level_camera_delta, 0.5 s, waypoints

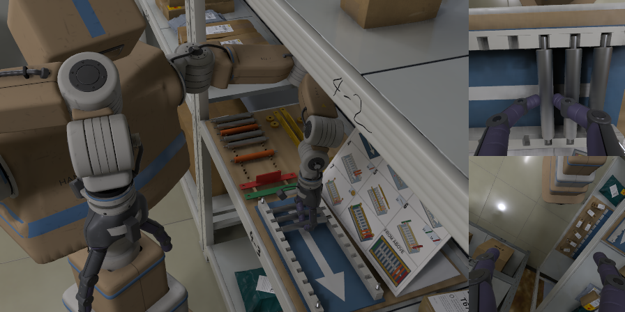R -152 593 450, 0 100 0, 67 0 74, 126, tips 0 -74 146, 0 74 147. L 191 1001 930, 0 100 0, -32 0 95, 13, tips 0 14 145, 0 -15 146. Base. Camera 1046, 0 64 77, 100 0 0

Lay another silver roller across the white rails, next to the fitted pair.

R500500500500500500500 L500500500499501500505t500502500i500498500 B500500500
